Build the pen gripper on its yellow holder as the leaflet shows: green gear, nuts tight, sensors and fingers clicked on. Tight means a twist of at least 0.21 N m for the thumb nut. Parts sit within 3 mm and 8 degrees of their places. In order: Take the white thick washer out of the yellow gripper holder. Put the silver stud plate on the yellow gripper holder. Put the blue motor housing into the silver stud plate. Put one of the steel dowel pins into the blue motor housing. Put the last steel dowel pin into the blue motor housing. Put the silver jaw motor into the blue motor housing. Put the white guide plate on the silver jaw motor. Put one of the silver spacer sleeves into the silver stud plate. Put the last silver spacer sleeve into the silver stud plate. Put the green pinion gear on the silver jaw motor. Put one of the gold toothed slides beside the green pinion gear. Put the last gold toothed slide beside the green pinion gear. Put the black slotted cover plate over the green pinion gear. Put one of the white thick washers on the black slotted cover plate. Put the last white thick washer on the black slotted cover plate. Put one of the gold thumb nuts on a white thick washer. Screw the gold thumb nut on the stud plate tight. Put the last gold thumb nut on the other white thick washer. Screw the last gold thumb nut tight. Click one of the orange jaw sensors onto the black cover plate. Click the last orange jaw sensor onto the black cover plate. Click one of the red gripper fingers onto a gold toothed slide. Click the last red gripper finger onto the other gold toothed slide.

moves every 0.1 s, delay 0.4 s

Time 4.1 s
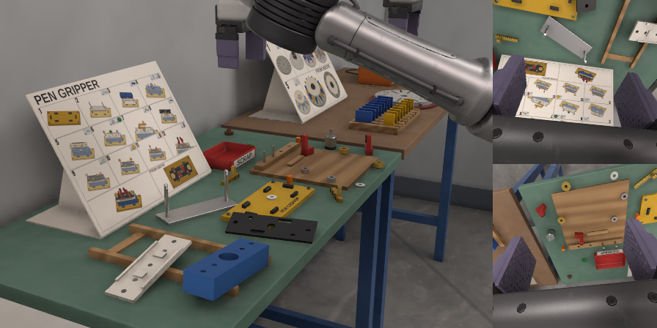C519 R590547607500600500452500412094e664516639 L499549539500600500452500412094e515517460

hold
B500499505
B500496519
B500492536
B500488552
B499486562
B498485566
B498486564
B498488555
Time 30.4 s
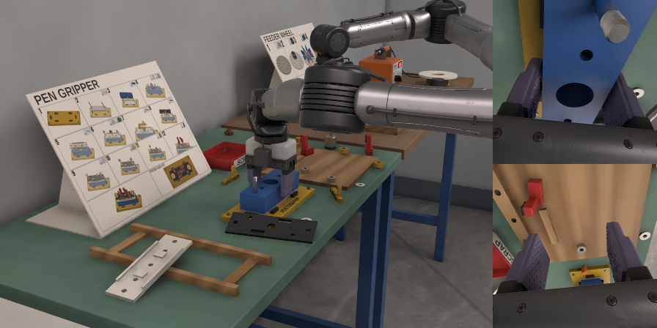C519 R552597630500600500588500452062e628543658 L514620560501600499588499452062e534554484

R451516483500503500500 L484479471
R449517482500503501500e449496478 L477486457
R450517483500503501500e450498475 L474492449
R454515484500503500500 L473491449
R464511488500502500500 L473492450500500500500e496494458
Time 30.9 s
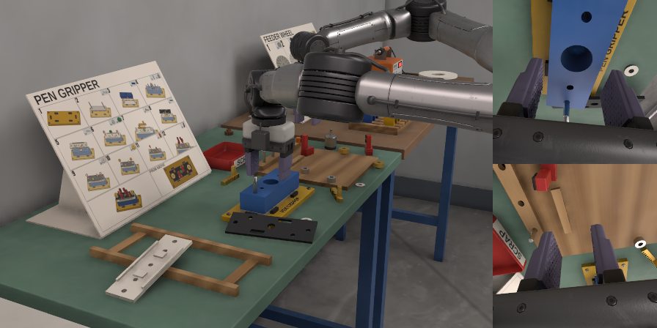C519 R537602626501600500586499450029e615541654 L511609556500600500588500452062e533548480

R474508492500502501500 L473492450e498494460
R487504496 L474492449e500494461
L474491449e502494462
L474491449
L473492450
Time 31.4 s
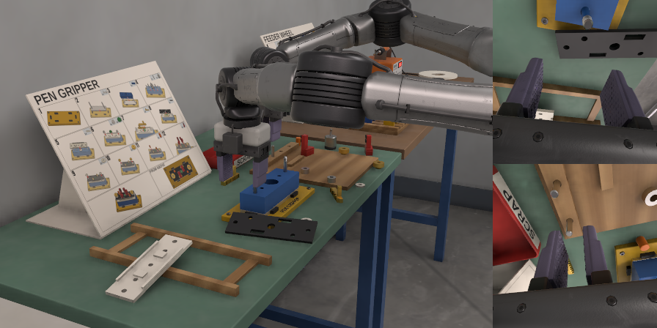C519 R514609619501600500584499446020e591541643 L497604530500600500588500452062e529545459

L473492451
L475492454
L481494463
L487496474e503497488
L493498487
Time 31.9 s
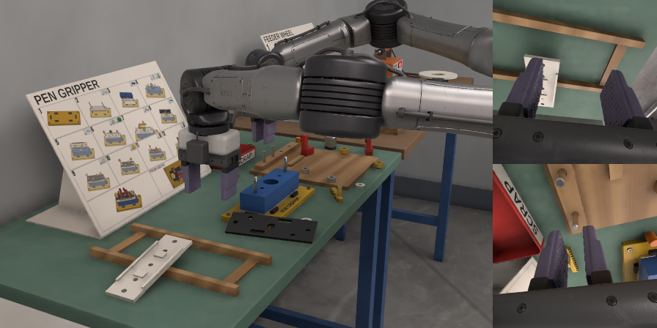C519 R512610618500600500583500445020e588542641 L483600504500600500588500452062e529543439

L497499496
hold
hold
R500506500
R500512500
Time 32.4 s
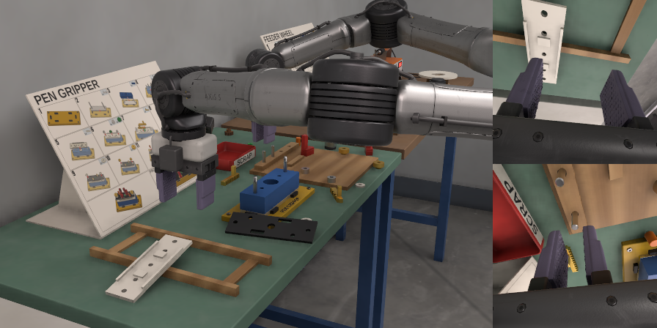C519 R512610618500600500583500445020e588542641 L475597490500600500588500452062e531542431

R500516500
R500516500
R500513500
R500507500
R500503500
hold
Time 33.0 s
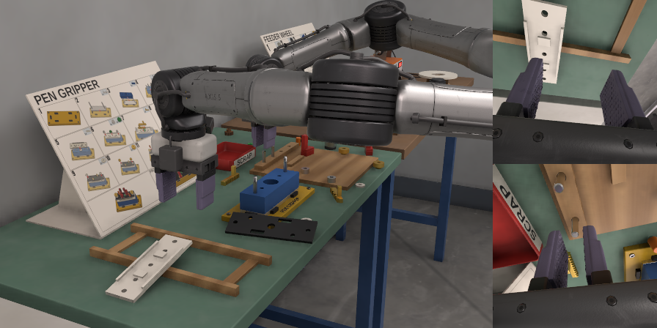C519 R512615618500600500583500445020e587545640 L475597490500600500588500452062e531542431

hold
R500500500500500500480
hold
hold
hold
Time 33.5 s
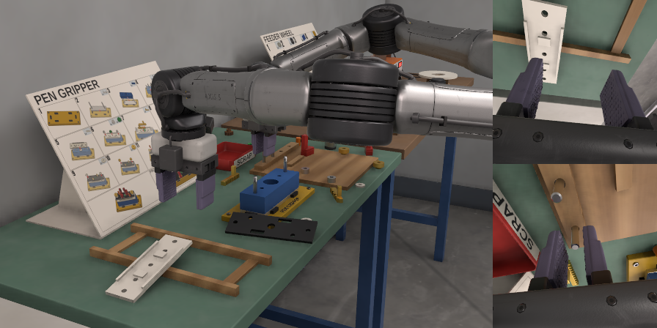C519 R512618618500600500583500445020e587546640 L475597490500600500588500452062e531542431

hold
hold
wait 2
R500496500
R500488500
R500481499
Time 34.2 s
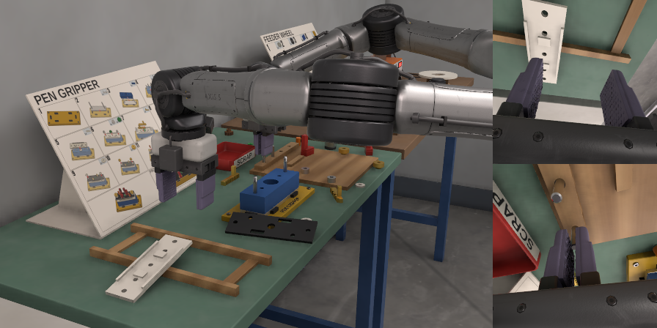C519 R512618618500600500583500445006e587546640 L475597490500600500588500452062e531542431

R501477496
R502478487e499486497
R504481473
R505483461
R506483454
R507483451e488486487
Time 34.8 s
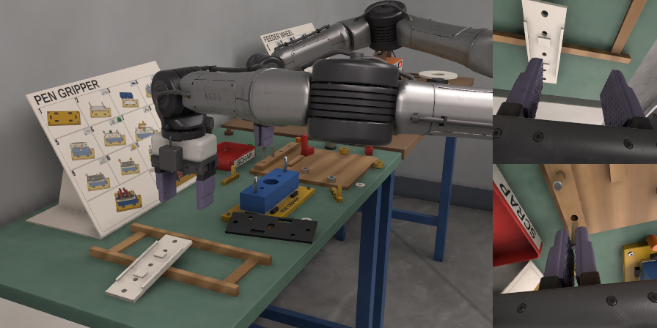C519 R512611617500600500583500445006e588543641 L475597490500600500588500452062e531542431

R507483451500500499500e487483484
R507482451
R507483451
R507490454
R506505459
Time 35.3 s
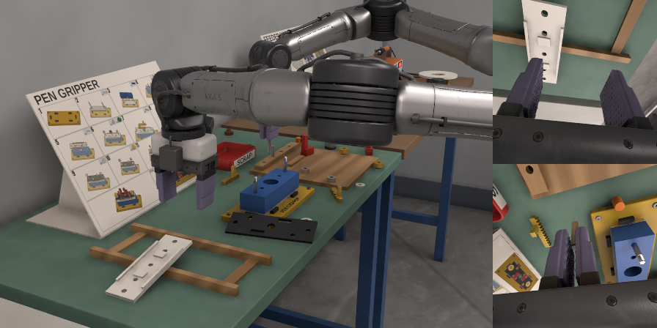C519 R515601595500600500583500445006e583534635 L475597490500600500588500452062e531542431

R504516470
R502520484e490506491
R501516496e496504497
hold
R500502501
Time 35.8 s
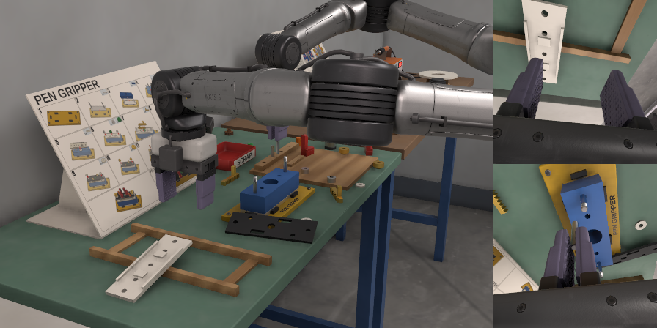C519 R518597572500600500583500445006e575532626 L475597490500600500588500452062e531542431

hold
hold
R500505500
R499510500
R499510500500500501500
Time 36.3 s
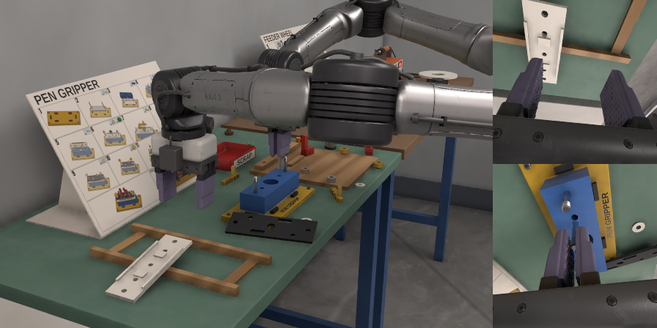C519 R519603569500600500583500445006e574533625 L475597490500600500588500452062e531542431

R500507500
R500507500
R500510500
R500514500
R500517500
R500515500
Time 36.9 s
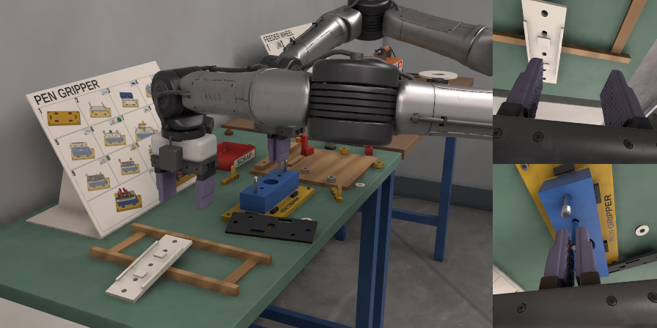C519 R518606569499600500583500445006e573535625 L475597490500600500588500452062e531542431

R500512500
hold
hold
hold
R500500500500500500510
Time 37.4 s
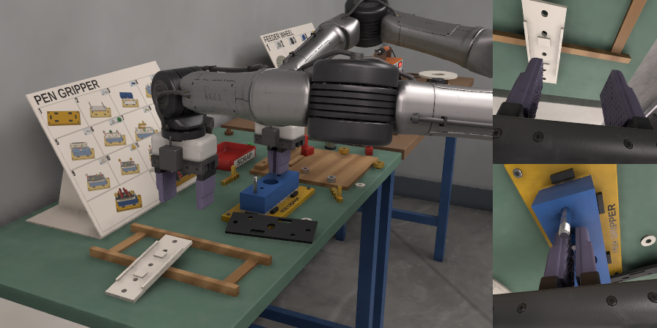C519 R519613569500600500583500445006e572539625 L475597490500600500588500452062e531542431

R500500500500500500508
hold
hold
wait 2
R500495500
R500486500e502489499
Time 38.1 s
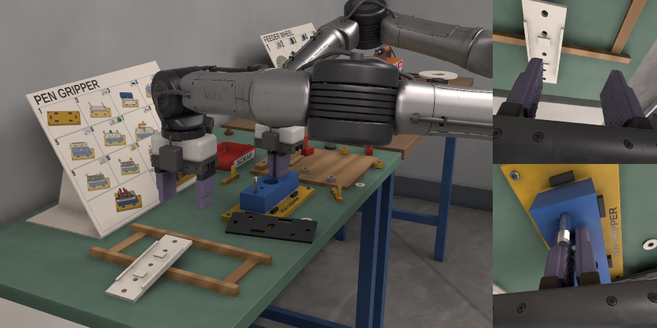C519 R518615569499600500583500445008e572540625 L475597490500600500588500452062e531542431

R500476500
R500468501
R500471510500501500500
R500483526500503499500
R499497542500505499500e519500521
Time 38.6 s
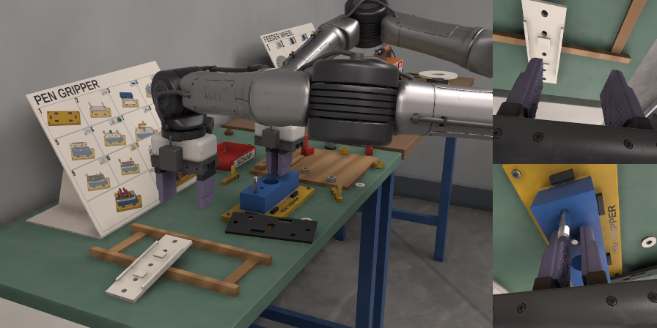C519 R519612569499600500583500445014e572538625 L475597490500600500588500452062e531542431

R499505552500507500500e522504524
R499509555500507500506e523507524
R500510556500507500500e522510522
R499510555500507500500e521511520
R499510556501507500500e519510517
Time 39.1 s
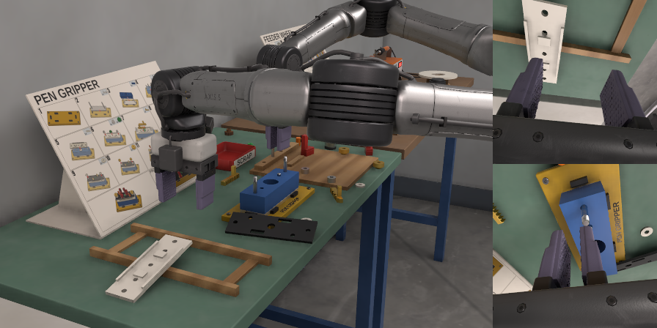C519 R518602579500600500581500442014e578534630 L475597490500600500588500452062e531542431

R499510555501507500500e517508514
R499509553500507500500
R499507545500506500500
R500506534500504500500
R500504519501502500500
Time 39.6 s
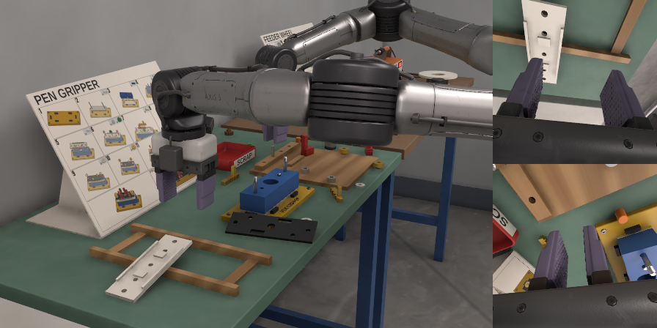C519 R518607608500600500573500432020e590538641 L475597490500600500588500452062e531542431

R500502508
hold
hold
hold
R499505500
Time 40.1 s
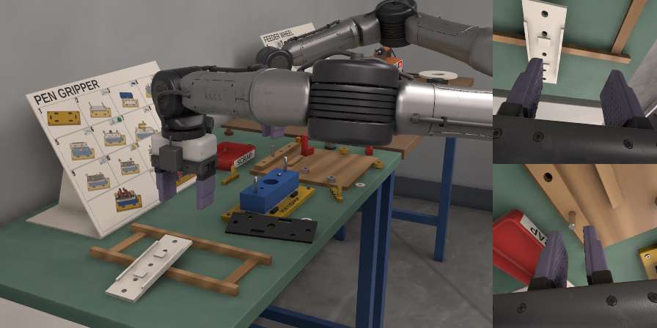C519 R518610629500600500567500425020e595542646 L475597490500600500588500452062e531542431

R499511499
R500515499
R500515500499501500500
R500512500
R500507500e499499499
R500503500
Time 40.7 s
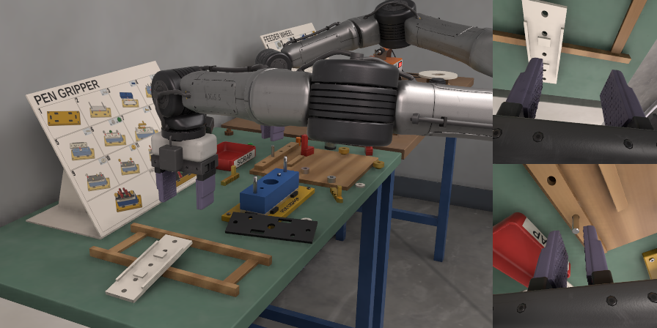C519 R518612629500600500567500425020e595543645 L475597490500600500588500452062e531542431

hold
hold
R500500500500500500480
hold
hold
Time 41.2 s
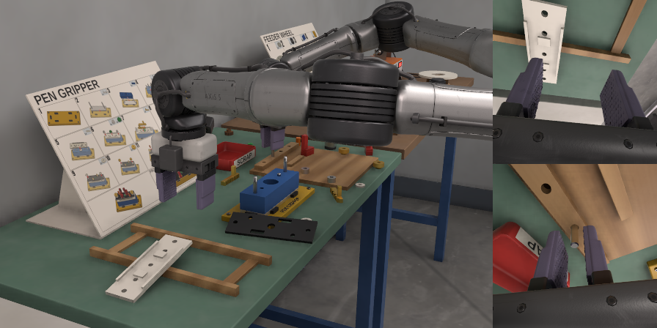C519 R518618629500600499566500425020e594545645 L475597490500600500588500452062e531542431

hold
hold
hold
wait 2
R500499500
R500492500
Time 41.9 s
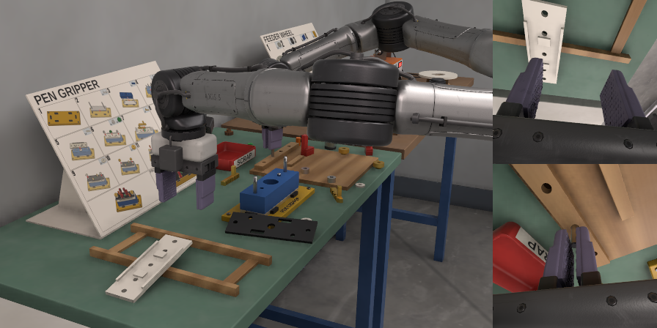C519 R518618629500600499566500425007e594545645 L475597490500600500588500452062e531542431

R500483500
R500476499
R500475497
R499476489
R497479480
R496486466e488488490
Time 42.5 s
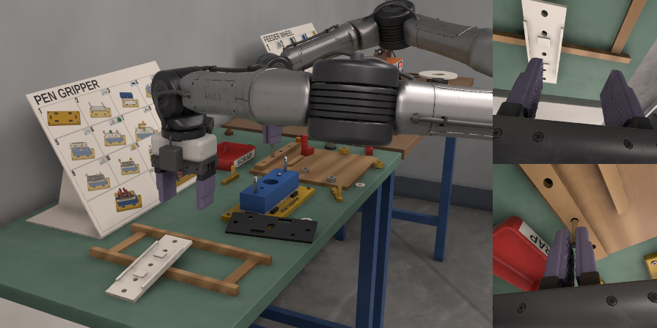C519 R518613629500600499566500425006e594544645 L475597490500600500588500452062e531542431

R495493454
R494498446
R493500445
R494500445e475494478
R494499445e475493476
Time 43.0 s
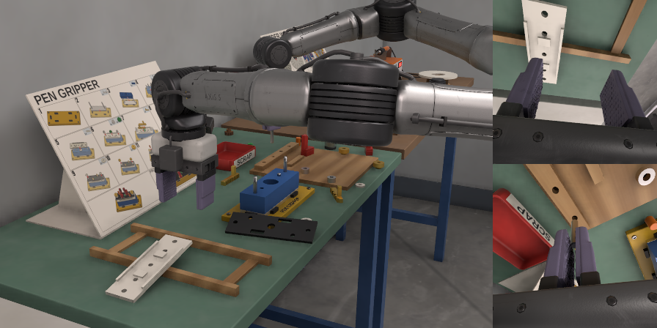C519 R517603618500600500566500425006e593538644 L475597490500600500588500452062e531542431

R494499444e474493473
R493500444e474495471
R494500445e474496469
R494500445e475497467
R494499446
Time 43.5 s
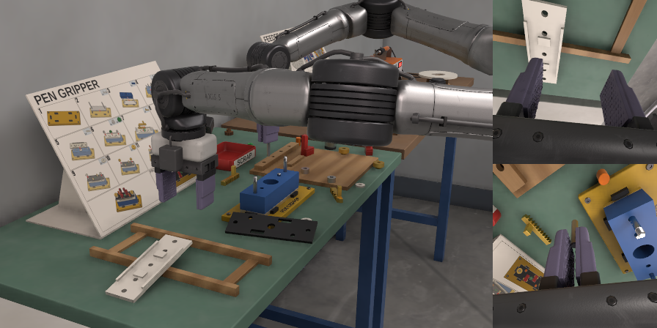C519 R513602589500600500566500425006e581535633 L475597490500600500588499452062e531542431

R494499450
R495499460
R497500473
R499500486
hold
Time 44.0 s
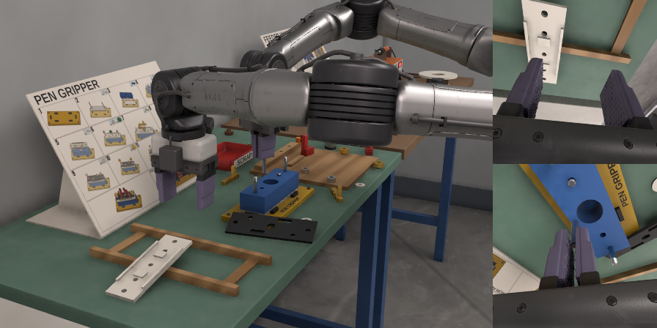C519 R510602561500600500566500425006e567533617 L475597490500600500588499452062e531542431

hold
hold
R500506500
R499511500501499501500
R499511500e498502497
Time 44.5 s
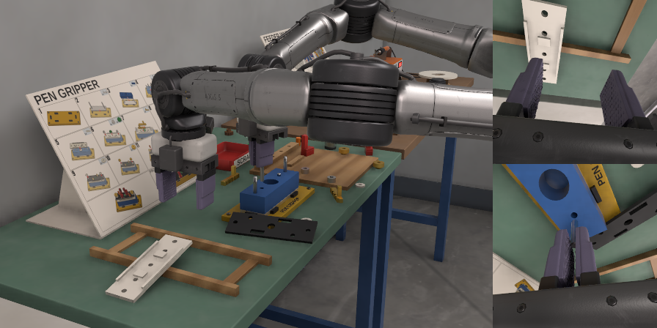C519 R508602551500600499566500425006e562534608 L475597490500600500588500452062e531542431

R500507500
R500507501
R500509501
R500515500
R500518500
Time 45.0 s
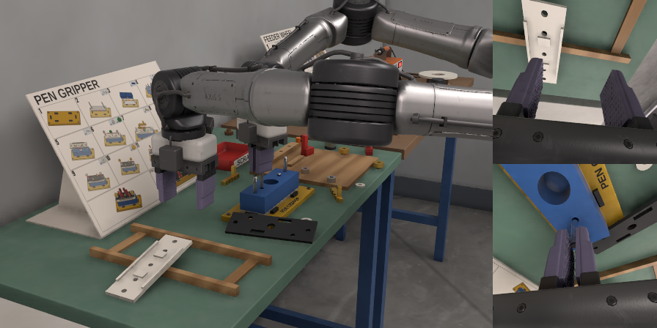C519 R508606551499600500567501425006e562535608 L475597490500600500588500452062e531542431

R500516500
R500511500
R500506500
hold
hold
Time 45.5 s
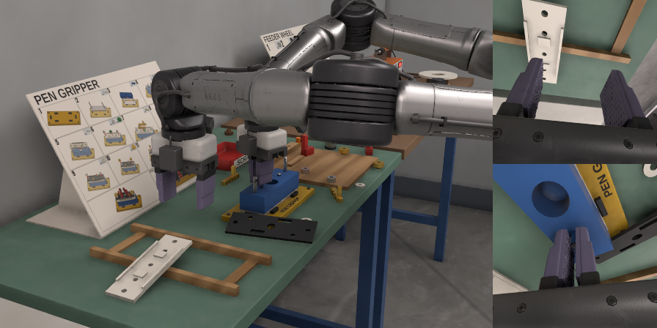C519 R508613551499600500567501425006e561538608 L475597490500600500588500452062e531542431

R500500500500500500510
R500500500500500500508
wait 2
R500498500
R500491500
R500482500e503488501
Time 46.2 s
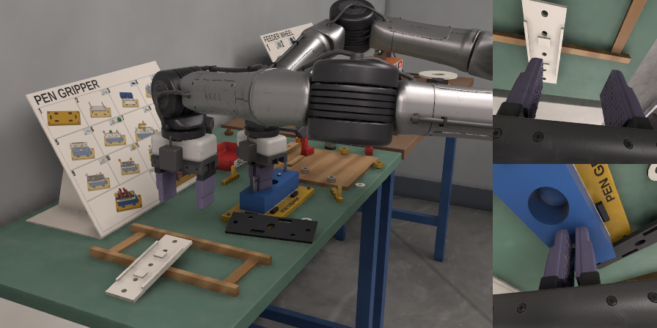C519 R508615551499600500567501425008e560540607 L475597490500600500588500452062e531542431

R500473500e504483501
R501468502e506481503
R504471511500502500500
R509478522500503500500
R516490535500504499500
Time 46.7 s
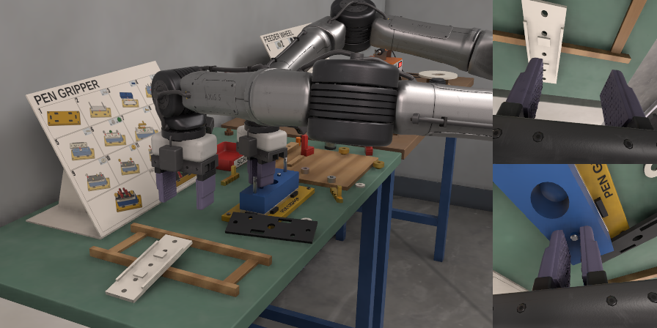C519 R508611551499600500567501425014e561538608 L475597490500600500588500452062e531542431

R520500544500505499505e526496537
R522506549500505500500e529500539
R522506550500505500500e531502538
R522506550500506500500e533504537
R522507550500506499500e534506535
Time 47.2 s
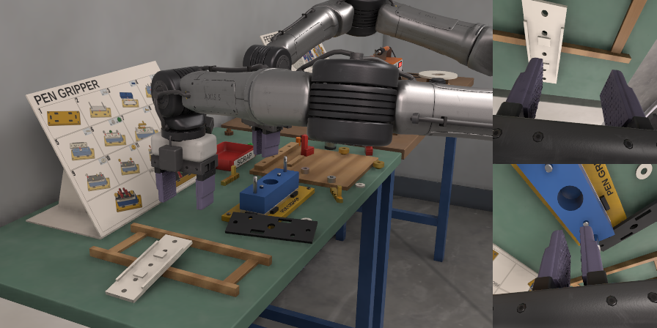C519 R512599559499600500564501423014e567531616 L475597490500600500588500452062e531542431

R522506549500505499500e535505532
R522506549500505500500e536505529
R521506549500506500500
R522506550500506500500
R522506550500505500500
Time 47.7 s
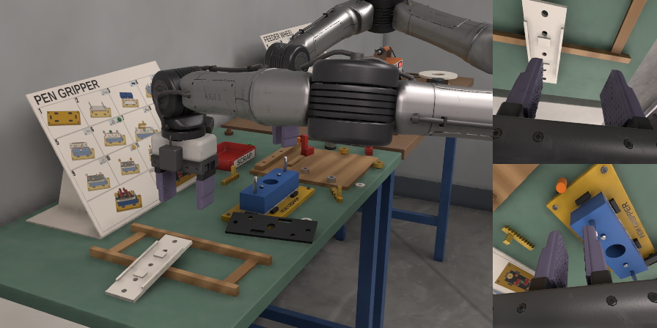C519 R525602588500600500555500416019e588533638 L475597490500600500588500452062e531542431

R522506549500505499500
R522506549501506499500e539517519
R521506549501506500500
R522507550500506500500
R522506549500505500500
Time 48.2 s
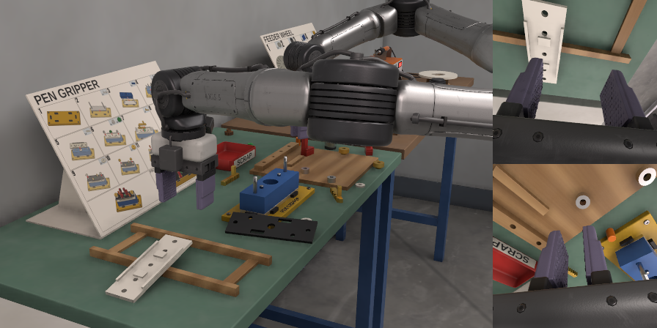C519 R537605613499600499547500411019e609539652 L475597490500600500588500452062e531542431

R522505549500505500500
R521505549500506500500
R521506548501506500500
R519506544501505500500
R515505534500504500500
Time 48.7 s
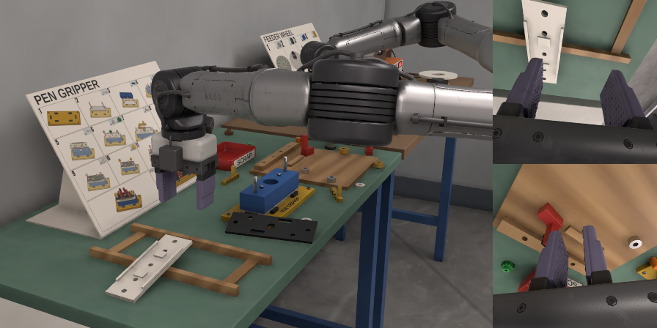C519 R547608637500600500538500408019e625546658 L475597490500600500588500452062e531542431

R510503524
R505501512
hold
R500500500
hold
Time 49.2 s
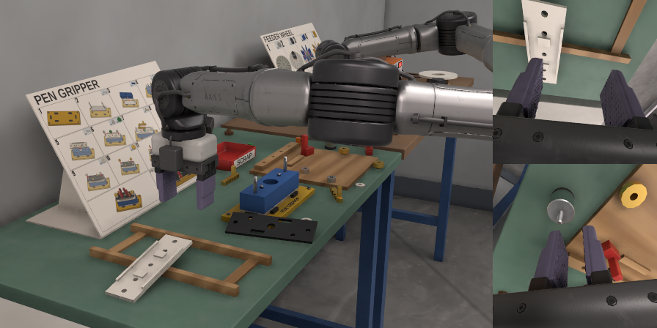C519 R558611660499600500529500404019e639551660 L476597490500600500588500452062e531542431

R500501500
R501506500501501499500
R501512500
R501516499
R501517500
R500513500
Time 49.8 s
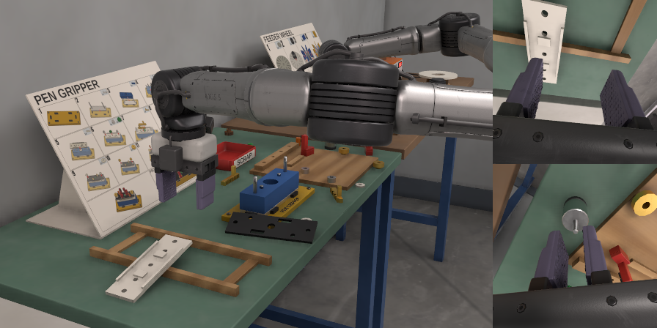C519 R559612663499600500529500404019e640552660 L475597490500600500588500452062e531542431

R500509500
hold
hold
R500500500
R500500500500500500481
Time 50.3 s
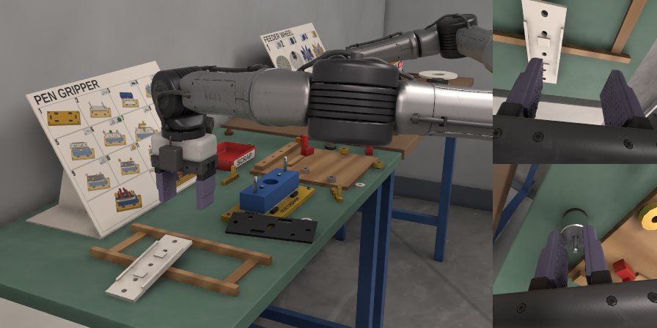C519 R560619663500600500528500404019e639553660 L475597490500600500588500452062e531542431

hold
hold
hold
hold
hold
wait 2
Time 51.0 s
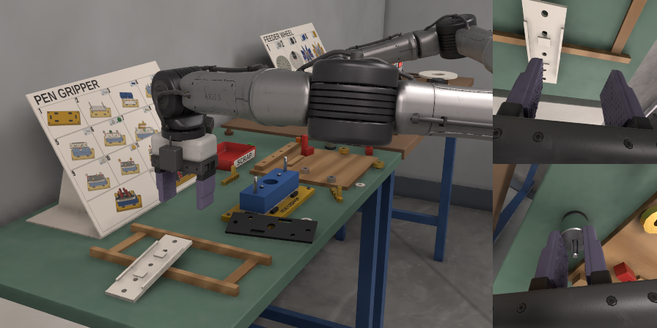C519 R560620663500600500528500404011e639553660 L475597490500600500588500452062e531542431

R500495500
R500487500
R499479500
R499474500
R499473497
R497474494
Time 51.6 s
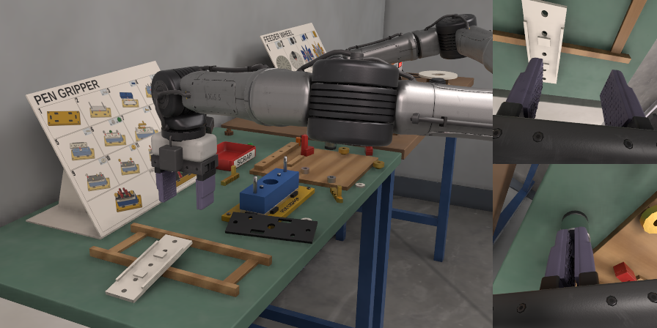C519 R560619663500600500528500404005e639553660 L475597490500600500588500452062e531542431

R494476486
R490478477
R485482467
R481489457e477488497
R478493451e470485495
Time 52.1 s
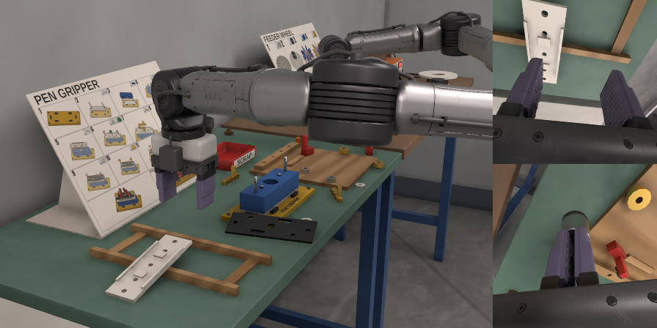C519 R559607661500600501528501404005e640552660 L475597490500600500588500452062e531542431

R477494449e466485493
R477495449e466487492
R477495449e464489490
R477495449e461489487
R477495449e460487484
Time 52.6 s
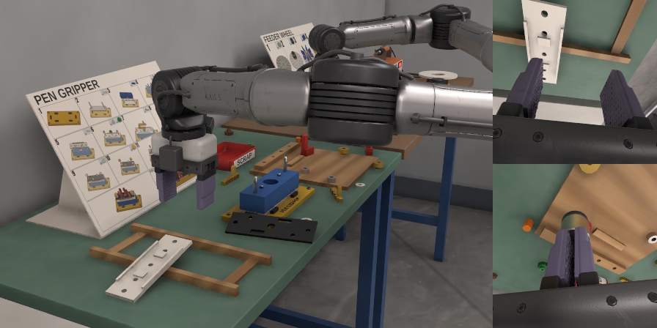C519 R550598640500600501528501404005e627545658 L475597490500600500588499452062e531542431

R478495448e459487481
R478495449e460488479
R477495449e459489476
R477495449e460491474
R477494449e461491471
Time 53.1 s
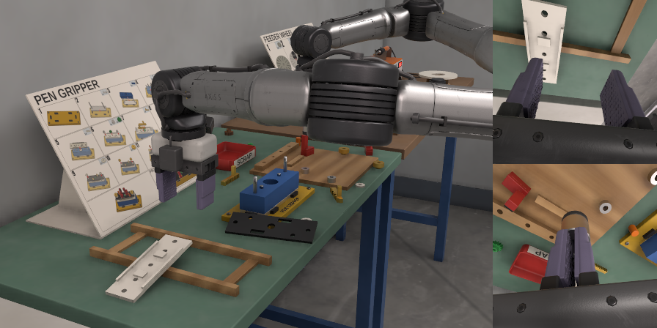C519 R538596616501600501528501404005e611540653 L475597490500600500588499452062e531542431

R478495449e463491469
R478495449
R477495449
R478501452
R481513458e471505467
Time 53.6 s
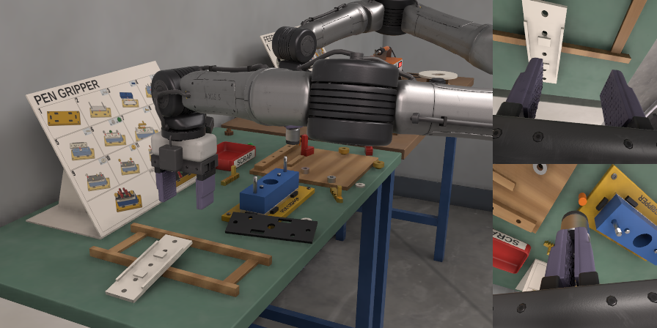C519 R525593587501600501528500404005e585533636 L475597490500600500588499452062e531542431

R487522469e478510475
R494524485e488510487
R498519497
R500509501
hold
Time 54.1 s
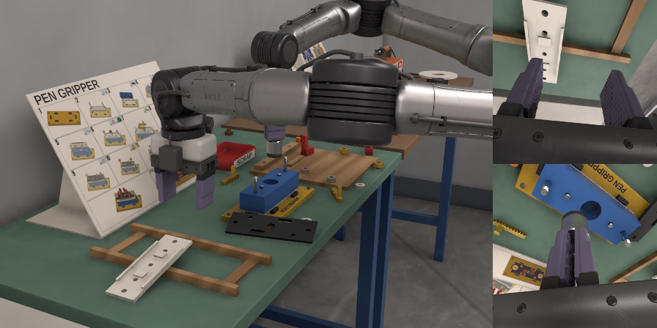C519 R515595564501600501528500404005e571533622 L475597490500600500588500452062e531542431

hold
hold
R501505501
R501509501499500500500
R501510500
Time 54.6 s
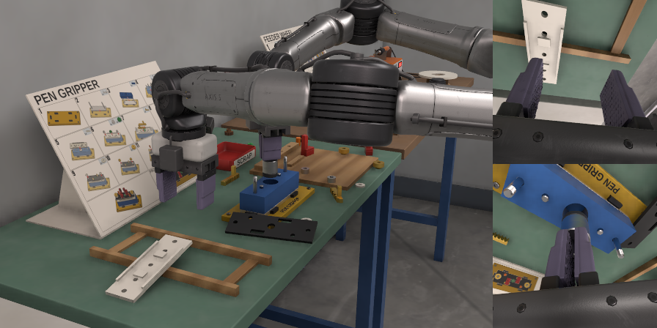C519 R513602560500600501528500404005e567537618 L475597490500600500588500452062e531542431

R500506500
R500505500
R500504500
hold
hold
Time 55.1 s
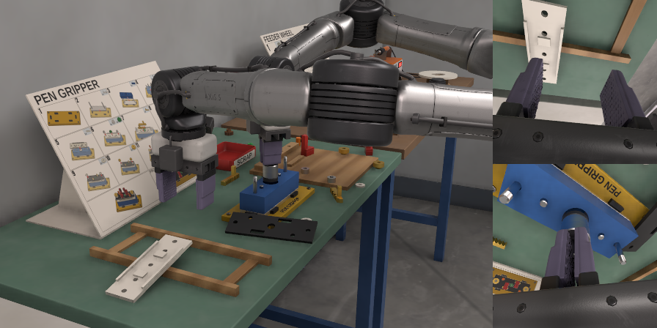C519 R514605560500600500528500404005e567539619 L475597490500600500588500452062e531542431

hold
R500505500
R500511500
R500516500
R500515500
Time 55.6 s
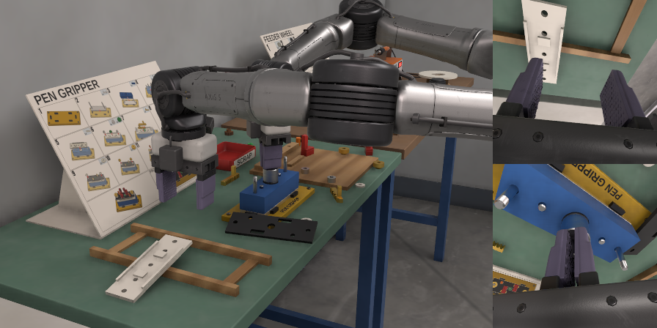C519 R514607560500600500528500404005e567540619 L475597490500600500588500452062e531542431

R500513500
R500508500
hold
R500501500
hold
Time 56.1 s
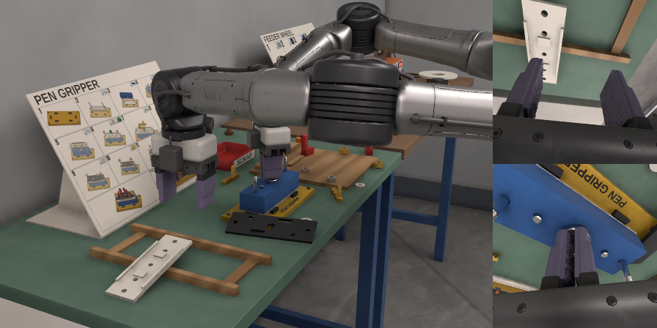C519 R514613560500600500528499404005e566543618 L475597490500600500588500452062e531542431

hold
R500500500500500500510
hold
hold
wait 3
R500496500 L497503499501500500503
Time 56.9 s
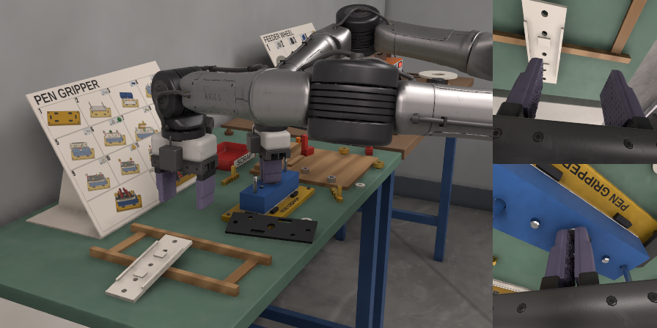C519 R514615560500600500528500404007e566544618 L475597490500600500588500452062e531542431

R500488500e501489499 L493508497502500499500
R500478502 L486517494504500498500
R501471504 L479526492506500497500
R506473512 L475531491507500496500
R514481525 L473532490507500496500
R520489537 L476529491507500497500
